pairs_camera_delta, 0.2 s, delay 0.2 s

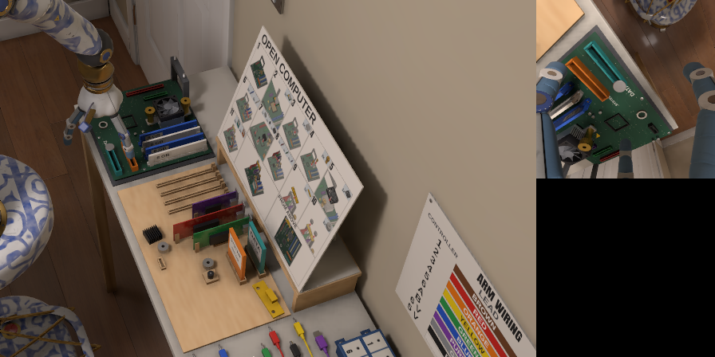R -351 -99 1884, -6 61 79, -74 -56 38, 142, tips 0 -80 147, 68 39 147, -68 39 147. Base. Camera 1516, 6 -62 -78

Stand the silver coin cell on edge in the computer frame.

position x=+0 y=+0 z=+0 rotation rx=-1.9 ry=+1.3 rz=-0.5 grip=-14 thumb thumb_x=+0 thumb_y=+11 thumb_z=-1 index index_x=-7 index_y=-4 index_z=-1 middle middle_x=+7 middle_y=-3 middle_z=-1 | base forward=+0 left=+0 turn_left=+0.0
